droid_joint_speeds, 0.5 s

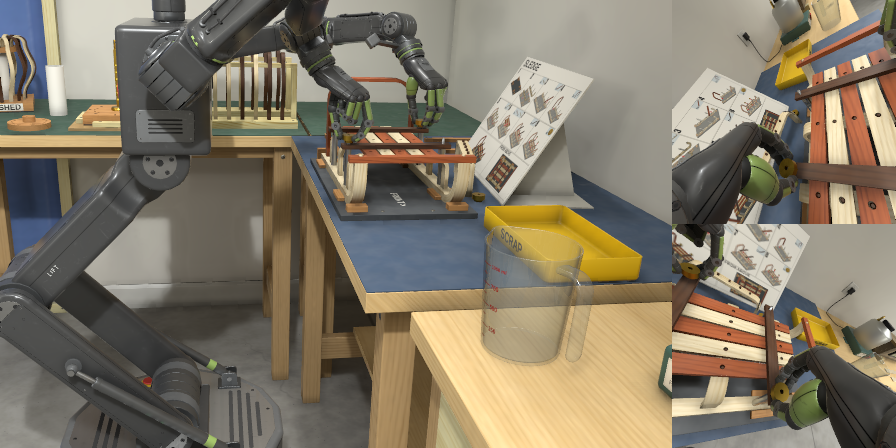R joints 135 24 -117 132 88 -82 130, 373 -105 976, 0 0 -100, 88 -48 0, 20, tips 15 30 124, 24 65 125, 6 64 125, -10 43 56, -22 42 51. L joints 97 31 -88 79 101 -60 -11, 572 63 976, 0 0 -100, -53 85 0, 20, tips 16 -29 124, 24 -64 126, 6 -64 125, -11 -43 55, -22 -42 50. Torso joints 344. Base. Camera 121 -1477 1264, 16 93 -33, 99 -16 4

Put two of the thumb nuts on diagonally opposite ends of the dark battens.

[-0.08, -0.41, -0.08, -0.59, 0.80, -0.40, 1.01, 0.95, 0.000, 0.000, 0.000, 0.000, 0.000, 0.000, 0.000, 0.000, 0.000, 0.000, 0.000, 0.000, 0.000, 0.000, 0.000, -0.13, -0.52, 0.32, -1.12, 0.51, -0.99, -1.96, 0.95, 0.000, 0.000, 0.000, 0.000, 0.000, 0.000, 0.000, 0.000, 0.000, 0.000, 0.000, 0.000, 0.000, 0.000, 0.000, 0.000, 0.000, 0.000, 0.000]
